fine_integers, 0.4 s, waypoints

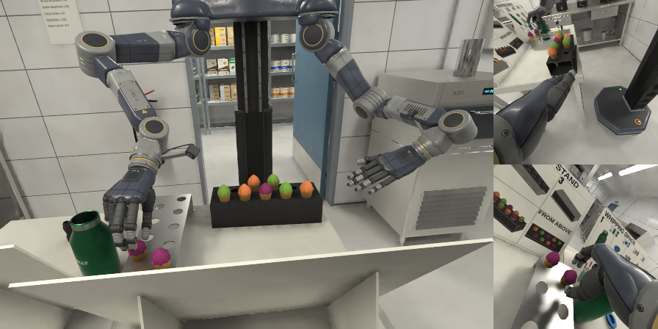R 637 -292 105, 38 -6 -92, 91 -14 38, 48, tips 15 15 125, 23 79 125, 7 79 125, -10 40 66, -21 39 59. L 384 319 57, -44 -14 -89, -25 97 -3, 28, tips 55 -104 74, 26 -141 101, 5 -154 102, -17 -145 97, -40 -123 85. Base. Camera 1067 -94 434, -91 4 -40, 7 100 -4
63657,-29227,10513,21389,18408,3624,4845,1495,1523,12464,2323,7878,12505,679,7857,12496,-971,4019,6575,-2120,3864,5912,38375,31932,5682,3249,-26437,1246,2831,5513,-10378,7446,2631,-14068,10054,453,-15350,10179,-1747,-14474,9701,-4031,-12306,8485,0,0,0

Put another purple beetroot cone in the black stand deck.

63909,-29347,9038,21386,18381,3646,4898,1505,1447,12463,2320,7883,12502,678,7862,12492,-973,4018,6576,-2101,3860,5901,38341,31934,5696,3248,-26442,1256,2827,5515,-10375,7448,2699,-14324,9712,481,-15293,10214,-1751,-14503,9676,-4027,-12309,8481,6,4,0
